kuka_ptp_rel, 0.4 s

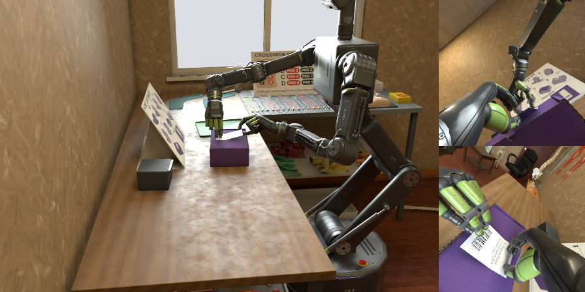R joints 70 13 -72 63 91 -63 -44, 552 33 854, 1 0 -100, 10 100 0, 25, tips 15 27 124, 24 67 125, 6 66 125, -10 40 66, -22 39 60. L joints 17 29 -71 113 103 67 -86, 451 45 869, 90 -7 -42, -42 5 -91, 16, tips 15 -30 125, 23 -60 125, 6 -61 125, -10 -40 66, -21 -39 59. Torso joints 388. Base. Camera 699 1738 1447, -8 -93 -36, -100 9 -2

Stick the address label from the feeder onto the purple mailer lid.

R: PTP_REL {A1 0.06, A2 -0.15, A3 0.05, A4 -0.37, A5 0.11, A6 -0.10, A7 -0.21}
R: GRIP(26.5)
R: SET_thumb({thumb_x -1.4, thumb_y -0.2, thumb_z -0.5})
L: PTP_REL {A1 -0.21, A2 6.97, A3 0.77, A4 6.90, A5 2.31, A6 0.41, A7 -0.19}
L: GRIP(12.5)
L: SET_thumb({thumb_x 0.4, thumb_y -1.3, thumb_z -0.4})
